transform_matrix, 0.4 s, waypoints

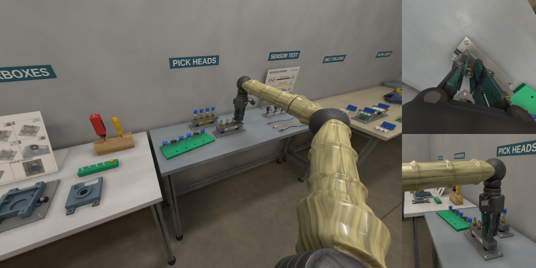R 793 -724 950, 1 0 -100, -33 95 0, 15. Camera 128 -50 1424, 72 -41 -55, -50 -87 0
matrix: -0.945 -0.326 0.010 0.793 -0.326 0.945 -0.001 -0.724 -0.009 -0.004 -1.000 0.950; gripper: 0.015

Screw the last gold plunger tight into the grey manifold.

matrix: -0.881 0.472 0.006 0.791 0.472 0.881 0.007 -0.723 -0.002 0.009 -1.000 0.949; gripper: 0.000
